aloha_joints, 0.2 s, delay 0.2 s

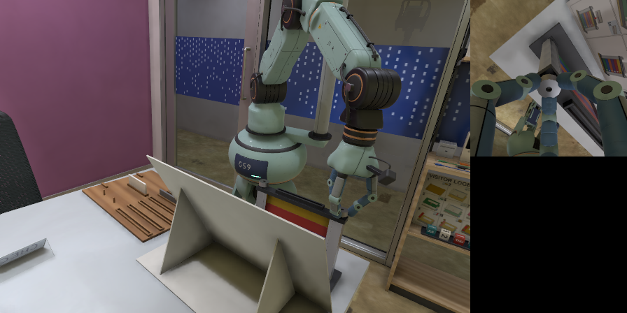R joints -43 39 80 -6 56 120, 416 401 198, -1 -1 -100, 29 -96 0, 18, tips 0 -18 146, 16 9 146, -12 8 146. Torso joints 282. Base. Camera 994 461 491, -82 -47 -34, -52 85 7
[-0.754, 0.689, 1.392, -0.108, 0.976, 2.091, 0.13, 0.000, -0.018, 0.146, 0.016, 0.009, 0.146, -0.012, 0.008, 0.146, 0.282, 0.000, 0.000, 0.000]

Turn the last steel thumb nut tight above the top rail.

[-0.758, 0.683, 1.396, -0.110, 0.973, 2.892, 0.02, 0.000, 0.002, 0.135, -0.009, -0.007, 0.129, 0.014, -0.005, 0.128, 0.282, 0.000, 0.000, 0.000]
